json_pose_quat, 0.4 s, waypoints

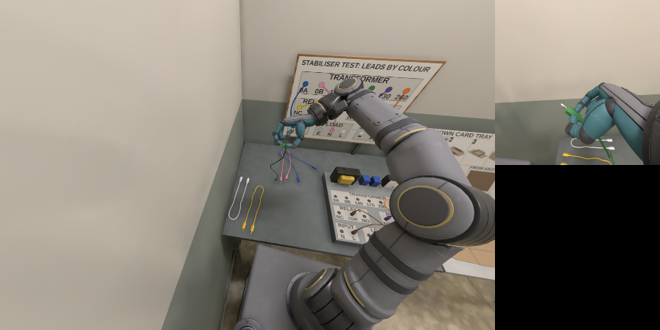R 362 172 439, -72 20 -66, 26 97 1, 2, tips 15 27 91, 15 46 92, 6 38 52. Base. Camera 11 178 765, 62 17 -77, 26 -97 0
{"arm": {"position": [0.362, 0.172, 0.439], "rotation": [0.406, -0.116, -0.905, -0.056], "gripper": 0.002, "thumb": [0.015, 0.027, 0.091], "index": [0.015, 0.046, 0.092], "middle": [0.006, 0.038, 0.052]}, "base": [0.000, 0.000, 0.000]}

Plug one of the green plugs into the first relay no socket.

{"arm": {"position": [0.363, 0.172, 0.439], "rotation": [0.406, -0.116, -0.905, -0.055], "gripper": 0.000, "thumb": [0.016, 0.033, 0.088], "index": [0.016, 0.041, 0.089], "middle": [0.006, 0.038, 0.053]}}
